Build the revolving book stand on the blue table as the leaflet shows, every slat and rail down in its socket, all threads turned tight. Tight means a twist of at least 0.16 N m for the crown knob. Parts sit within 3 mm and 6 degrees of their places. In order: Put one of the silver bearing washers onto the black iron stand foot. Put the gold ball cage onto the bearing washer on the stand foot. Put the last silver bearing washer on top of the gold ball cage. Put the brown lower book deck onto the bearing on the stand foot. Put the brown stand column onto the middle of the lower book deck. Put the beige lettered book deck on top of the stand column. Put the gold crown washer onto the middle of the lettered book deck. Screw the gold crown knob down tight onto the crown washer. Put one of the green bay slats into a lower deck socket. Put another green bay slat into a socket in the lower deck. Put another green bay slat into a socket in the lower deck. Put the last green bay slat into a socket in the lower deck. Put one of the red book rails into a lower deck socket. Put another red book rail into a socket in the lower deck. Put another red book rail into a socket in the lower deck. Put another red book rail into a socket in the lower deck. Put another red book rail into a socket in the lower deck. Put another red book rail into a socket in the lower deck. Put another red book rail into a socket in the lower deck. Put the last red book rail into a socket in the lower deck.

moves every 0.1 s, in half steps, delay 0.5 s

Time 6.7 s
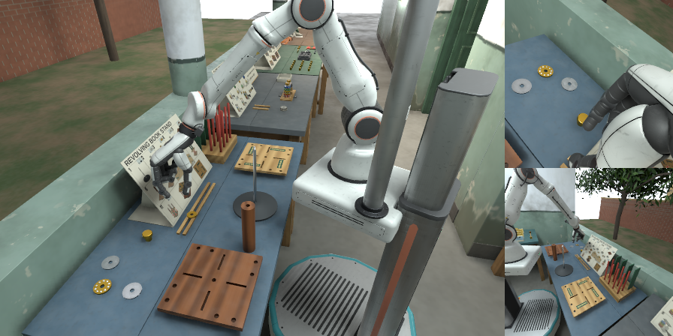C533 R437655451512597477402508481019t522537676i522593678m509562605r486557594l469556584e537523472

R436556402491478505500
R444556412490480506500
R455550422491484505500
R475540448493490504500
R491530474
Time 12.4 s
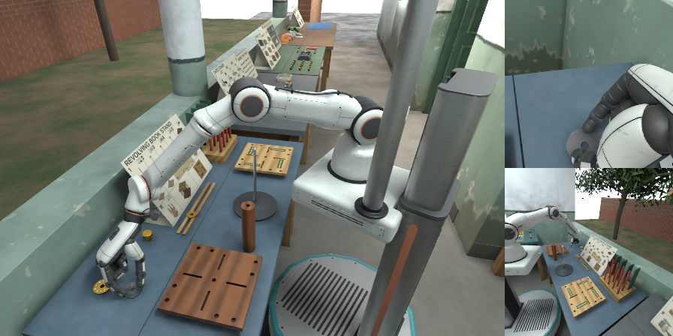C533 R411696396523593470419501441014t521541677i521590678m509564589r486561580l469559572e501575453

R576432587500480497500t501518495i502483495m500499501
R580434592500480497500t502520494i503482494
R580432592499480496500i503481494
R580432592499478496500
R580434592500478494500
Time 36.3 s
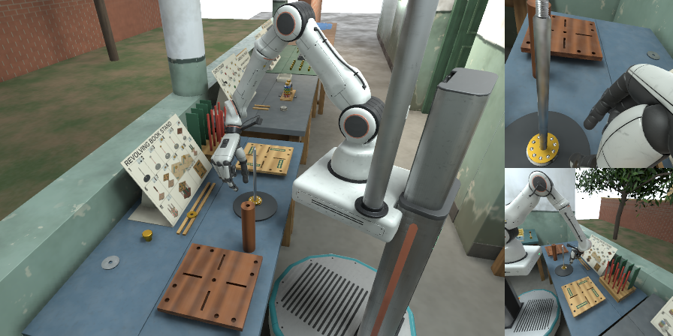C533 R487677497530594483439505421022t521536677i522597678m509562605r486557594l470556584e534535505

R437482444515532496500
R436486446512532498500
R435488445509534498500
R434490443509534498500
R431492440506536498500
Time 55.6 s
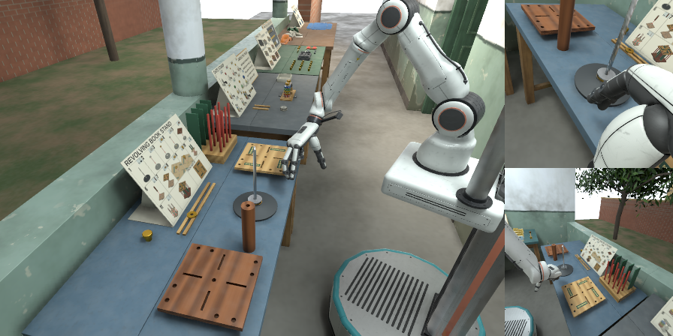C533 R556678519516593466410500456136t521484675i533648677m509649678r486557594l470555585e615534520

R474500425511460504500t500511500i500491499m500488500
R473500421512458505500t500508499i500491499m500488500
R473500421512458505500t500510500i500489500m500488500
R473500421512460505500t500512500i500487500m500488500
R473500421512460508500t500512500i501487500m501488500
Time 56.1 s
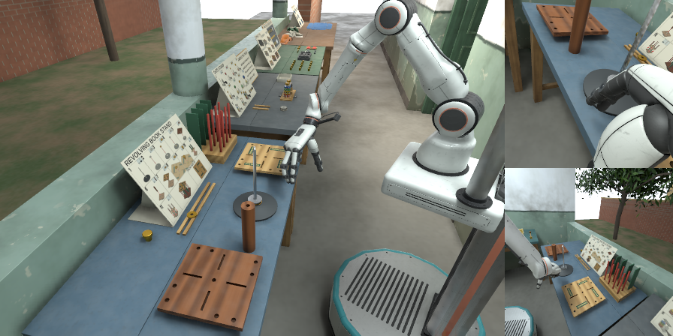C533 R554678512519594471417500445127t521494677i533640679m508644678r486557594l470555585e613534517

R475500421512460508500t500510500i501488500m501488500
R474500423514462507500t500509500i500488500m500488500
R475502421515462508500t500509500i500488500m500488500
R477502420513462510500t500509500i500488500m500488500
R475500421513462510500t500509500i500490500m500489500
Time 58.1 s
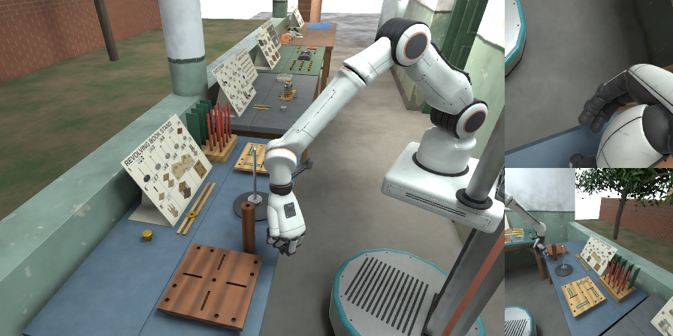C533 R522682430472589537542546421044t521534676i534599678m509599678r486557594l470556584e595541456

R477506430506458513500
R476508431506458513500
R473514434508460512500
R472520442506462510500
R476526463502474506500
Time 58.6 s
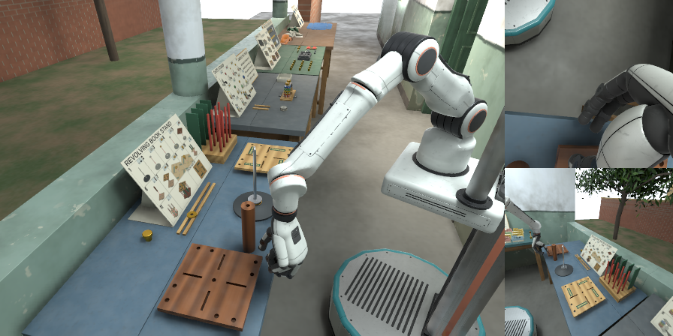C533 R514683409449581530561558446044t521534676i534600678m509599678r486557594l469556585e595546443

R483526489
R490516501498498501500
R497504503
hold
hold
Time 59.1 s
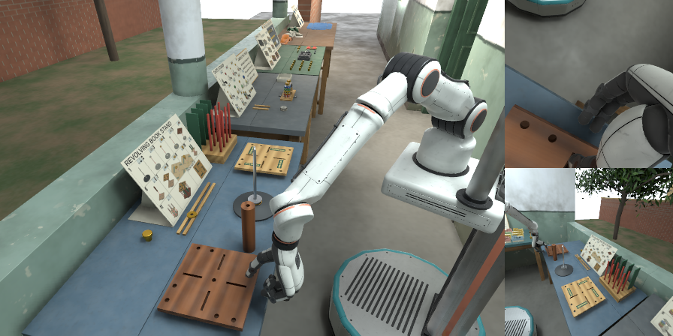C533 R506687391433573513569567475044t521534676i534600678m509599678r486557594l469556585e594556433

hold
hold
hold
hold
hold
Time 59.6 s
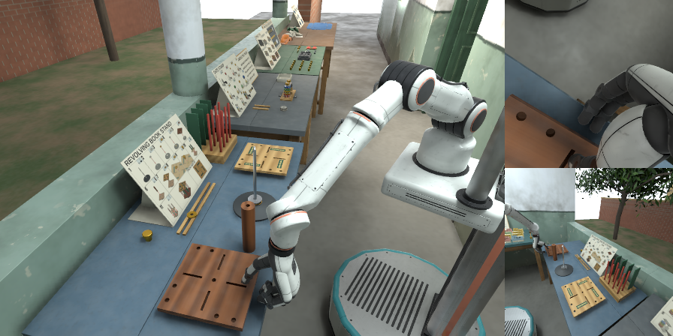C533 R503690390433573511570568476044t521534676i534600678m509599678r486557594l469556585e592560432

R501498504
R498500507
R495504507
R495506507
R497504505500498500500
R497502505
R497504505
R498506504
R501506502
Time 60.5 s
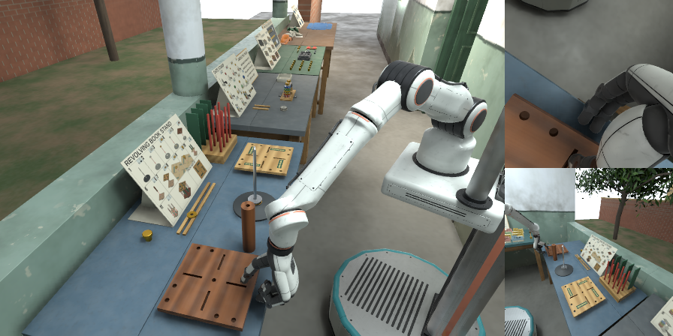C533 R503691391433573511570568476044t521534676i534600678m509599678r486557594l469556585e592560433

R503504500
R503506500
R501508502
R501496502m500503501
R498496501
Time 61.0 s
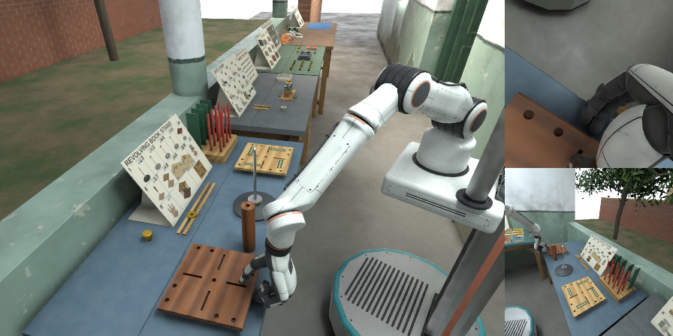C533 R501693392433573511570568477044t521534676i534600678m509599678r486557594l469556585e591562433

Rm500503501
hold
hold
hold
R494500502
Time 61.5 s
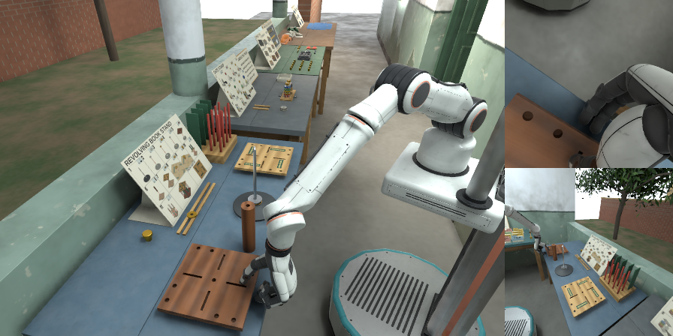C533 R502693392433573510570567477044t521534676i534599678m509599678r486557594l469556585e591562433

R488500505
R485500507
R487500506
R484500506
R484500506
R485500507
R487500506m500501501
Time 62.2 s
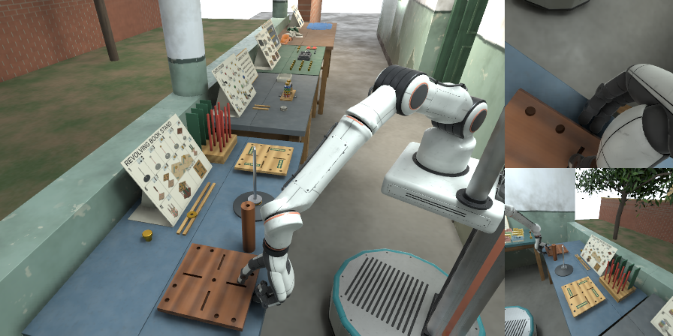C533 R500693392433573510570567477044t521534676i534599678m509599678r486557594l469556585e590563433

R491500505
hold
hold
hold
R501496502504502507500t500504500i500496500m500495500
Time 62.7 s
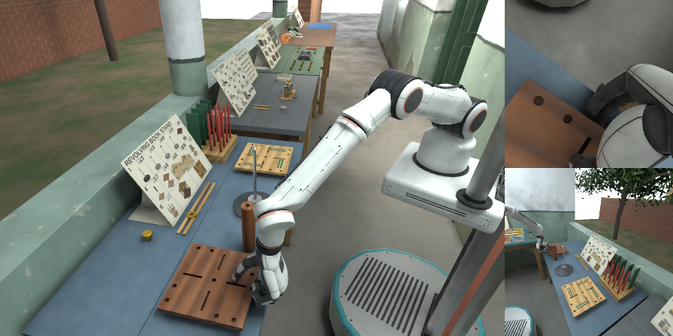C533 R496693394433574510570567477044t521534676i534599678m509599678r486557594l469556585e588566434

R503492500507502515500
R503488497508500519500t500504500i500501500m500494499
R503484497508500522500t500503500m500499499
R506484498508502522500t500503500
R506484498510502521500t500503500
R506486498511500522500t500503500m500498499
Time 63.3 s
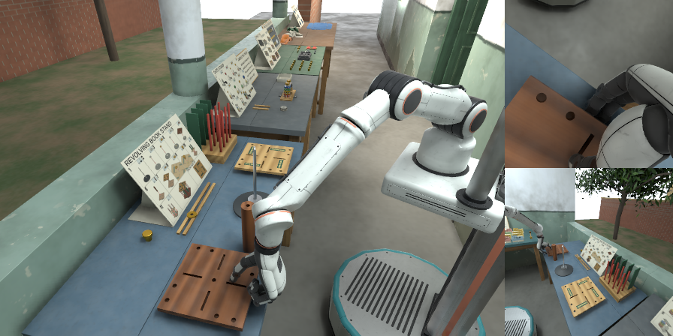C533 R495693394432572511569569477043t522534676i534599678m509598678r486557594l469556585e588566434

R504484499511500522500t499503500
R504486499510502521500t499503500m500498499
R503486497508502522500t500503500
R504488499508500522500m500498499
R504486499508500522500t500502500m500498499
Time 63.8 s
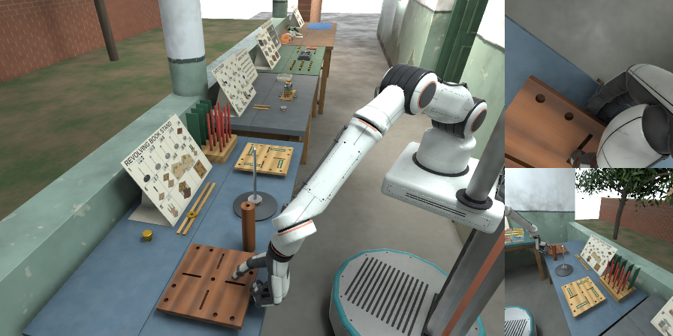C533 R495689394420557517554582483038t522540676i534600678m509598679r486557594l469556585e593561430

R504486499508500522500t500502500
R504486499507500523500t500502500m500498499
R506490500506500519500t500502500m500499499
R504492502503500513500t500502500
hold
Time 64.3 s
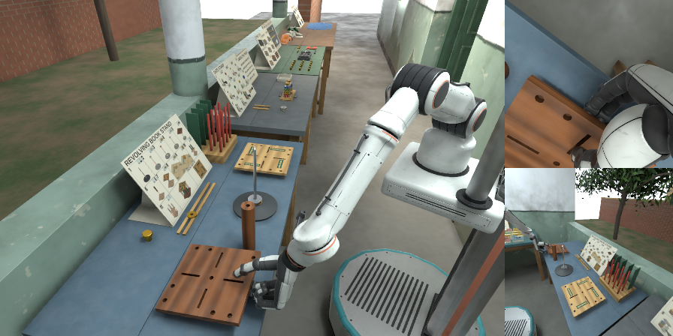C533 R495685393410538522536593490034t521544676i534600678m509599679r486557594l469556585e598560426

Rt500502500m500499500
R503496500501500502500
Rt500502500
Ri500499500
Rt499502500i500499500
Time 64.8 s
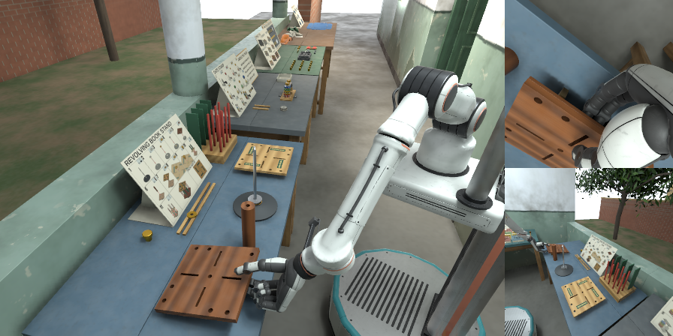C533 R495682393405520524520598495032t522547676i534601678m509601678r486557594l469556585e600560422

hold
Rt500502500i500499500
hold
Rt500502500
hold
hold
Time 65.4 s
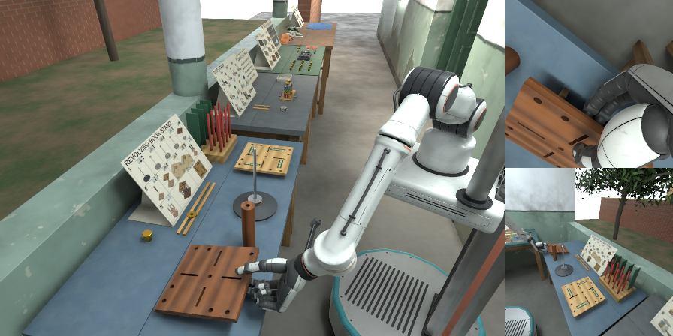C533 R495682393405519524519598496030t521551676i534602678m509601679r486557594l469556585e600560422

Rt500502500
hold
hold
Rt500502500
hold
hold
Rt500502500
hold
hold
Rt500502500
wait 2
Rt500500499i500497500m500497499l501500500
Rt501509496i499492498m499492497r500501497l501500498
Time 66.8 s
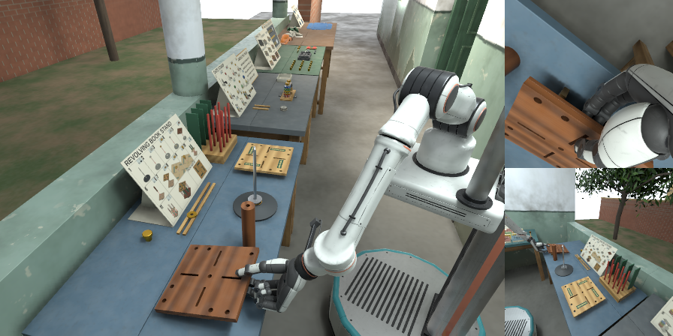C533 R495681393405519524519598496023t522557676i534602678m509601679r486557594l469556585e600560422

Rt502521491i498487497m499486495r500500496l501501496
Rt502522491i496494501m496492501
Ri498495501
Ri499494500m498493501
Rt502513494i500490498m500489497
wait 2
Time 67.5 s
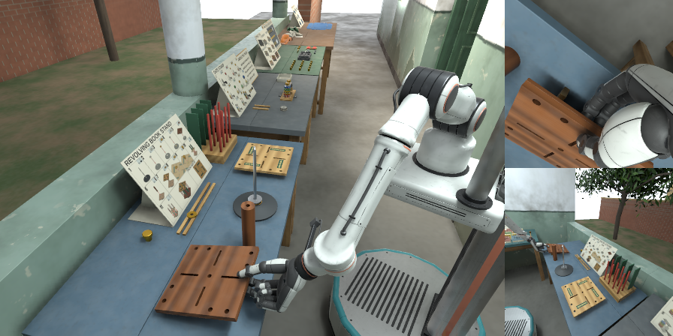C533 R495682393405519524519598496011t522565674i533597677m509597677r486557591l470556582e600560422

Rt501513494
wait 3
Rt500493502i502492498m503492497r500500504l500499504
Rt501504498i501485496m503486494r500501501l500499501
Rt502518492i500481495m502481493r500501497l500500497
Rt503527487m500485494r500500496l501501496
Rt503528487i498486496r500500496l501501496
Rr500501496l501501497
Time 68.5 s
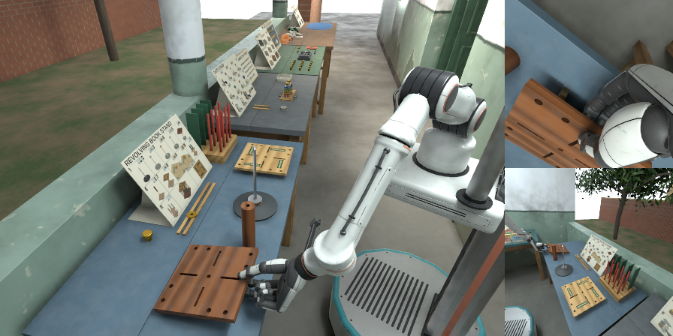C533 R495682393405519524519598496011t522567673i532600679m506600680r486557590l470557581e600560422

Rr500501496l500501497
Rt504527487r500501496l500501497
Rr499501496l500501497
hold
Rt504527487r499501497l500501497
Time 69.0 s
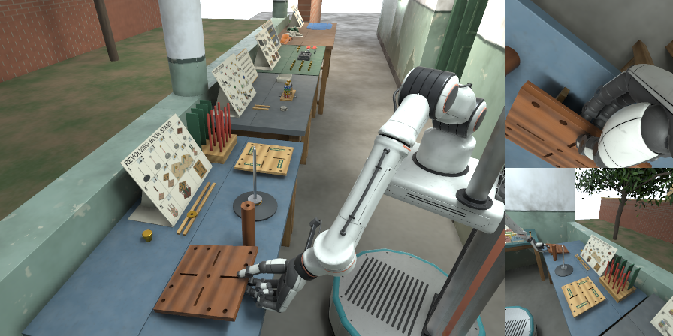C533 R495682393405519524519598496010t523563674i534594678m509594678r486557587l470557578e600560422

hold
Rr500502498
hold
hold
R504494502501500510500
R506492500504500520500t505528486m499487496
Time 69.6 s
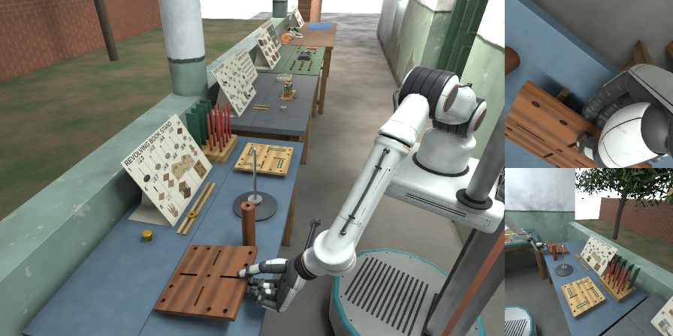C533 R495682393405519524519598496010t523563674i534595678m509595678r486559581l469559573e600560422

R506490500506500526500
R506486500507500530500
R507482499507500533500
R506478498508500535500
R504470499507500536500
R504464499507500536500
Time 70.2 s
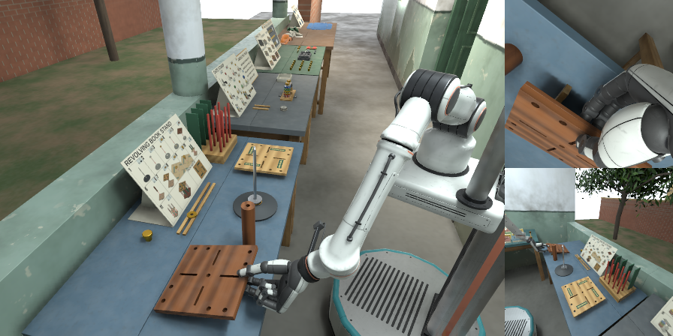C533 R495680393403510524510599498011t523563674i534595678m509595678r486561579l469559572e601561421

R504444499507500530500
R503426500505500525500
R500412500504500520500
R500412500506500519500t503532484m500487496
R498408501504502517500t503531485
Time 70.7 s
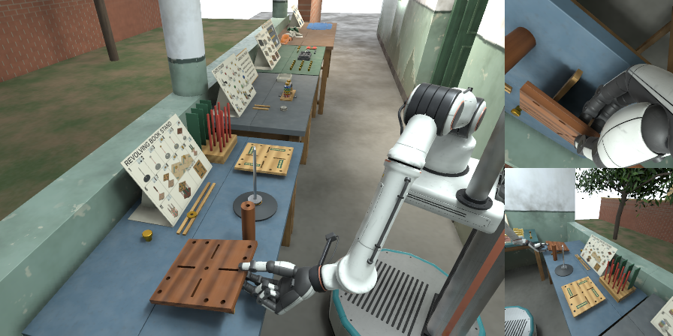C533 R496674393405482524482598504013t525561675i534596678m508595678r486561579l469559572e602568415

R498396501503502516500
R501384502
R501378502
R500396503501502507500t503532484
R498426501
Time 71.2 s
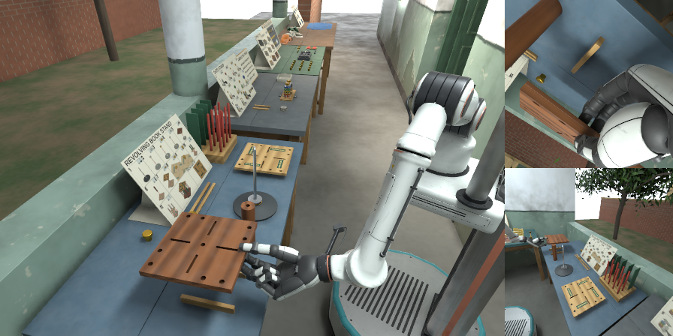C533 R497653392409466522467594508013t525561675i534596678m509596678r486561579l469559572e605561416

R498462501
hold
hold
hold
R501494502501500507500
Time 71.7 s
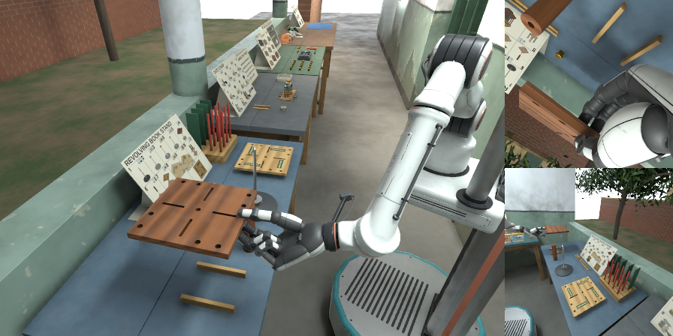C533 R497625393410462522463593509013t525561675i534596678m509596678r486561579l469559572e612544423

B501495500
R501496502502500506500 B503485500
Rt503533483m499488497 B506474500
B508465500
B510456500
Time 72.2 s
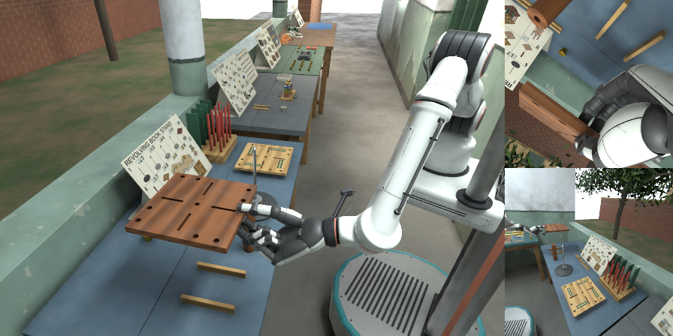C533 R496622393410462523463592509014t525561675i534596678m509596678r486561579l469559572e614542424

B511449500
B513444500
Rt504534482i498485496 B514439500
B514436500
B515435500
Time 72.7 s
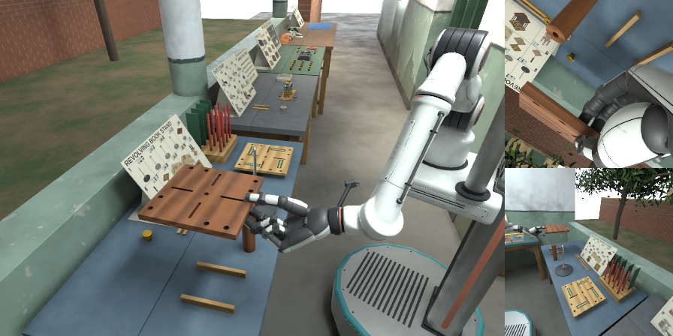C533 R502622404411461523462592510014t524562675i534596678m508596679r486561579l469559572e618542434

B515436500
B514439500
B513442500
R501496502501500507500 B511449500
B510457500
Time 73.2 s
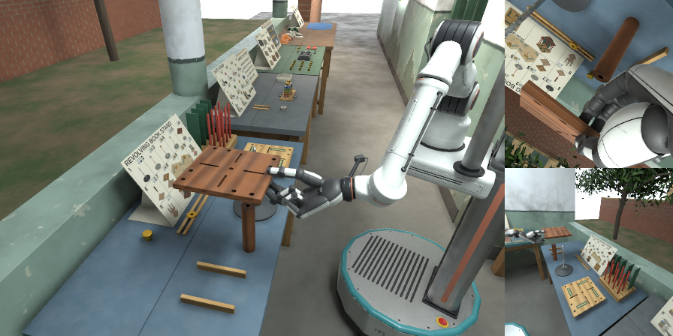C533 R517622434411461522462592510014t524562675i533597678m508596679r486561579l469559572e632543463

R500496500501500504500t503533483 B508466500
B505475500
B503485500
hold
hold
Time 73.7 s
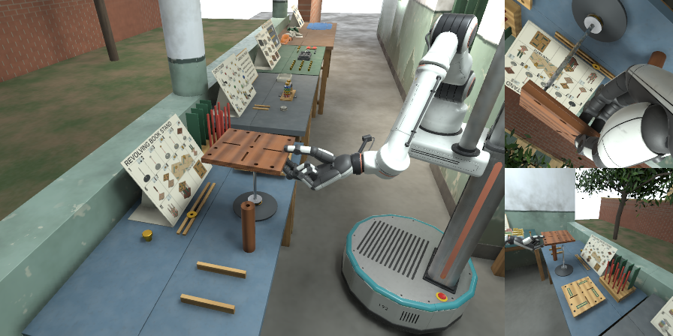C533 R531622464411460522461591510014t524562674i533598678m508597679r486561579l469559572e646543493

hold
hold
R496494517
R489494530
R485494544
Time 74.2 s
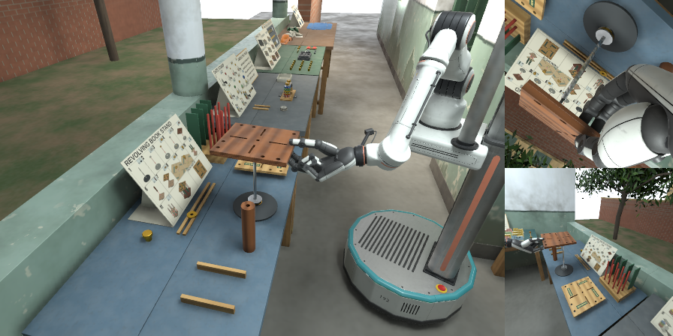C533 R535622472411460522461592510014t524562674i533597678m508597679r486561579l469559572e651543504

R483494551
R485504544
R489512530
R496514514
R500508506
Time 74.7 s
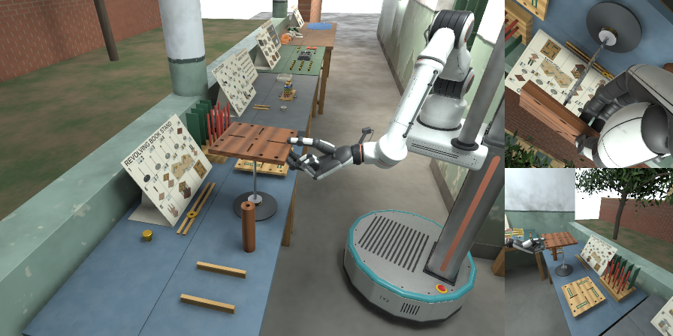C533 R533622476411460522461592510014t524562675i533597678m508597679r486561579l469559572e651542505

R501502502
hold
hold
R507498502504500502500
R512500505508500501500
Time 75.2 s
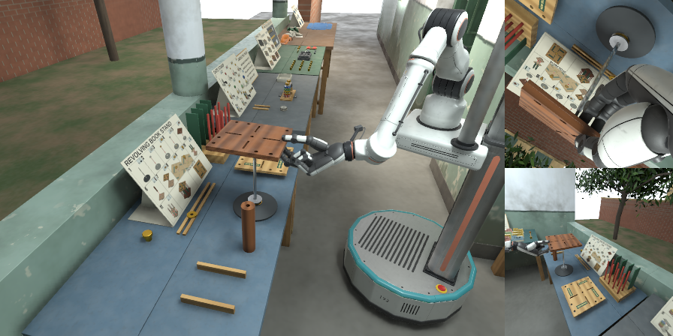C533 R530625484411460522461592510014t524562674i533598678m508597679r486561579l469559572e648541508

R512500505508500501500
R510500502506502500500
R507498502504502502500
hold
hold
hold
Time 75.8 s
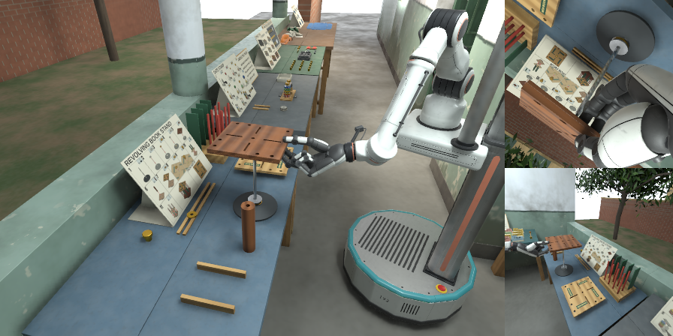C533 R531626484410461521463592512014t524562675i533598678m508597679r486561579l469559572e648542508

R501504507501496504500
R501512510501492504500
R501518510501492504500
R502520506
R503522503
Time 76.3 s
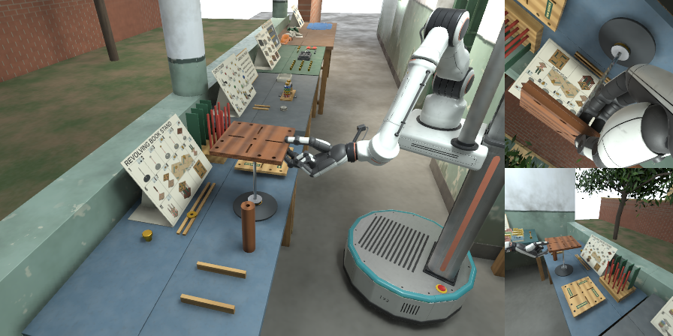C533 R532626485410462521465592515014t524562674i533598678m508597679r486561579l469559572e649541508

R501520502
R500516500
R501510502
R501502502
hold
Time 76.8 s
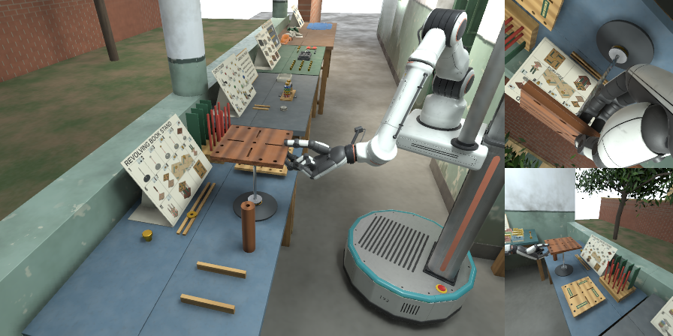C533 R532631486409462517464592513014t524562674i533598678m508597679r486561579l469559572e647542508

hold
R501500502500500500500t501517493i500492499m500493499
R501504502t500501500i500499500m500499500
R500516503498498504500t500499500i500501500m500501500
R498534504498498504500t500499500i500502500m500502500
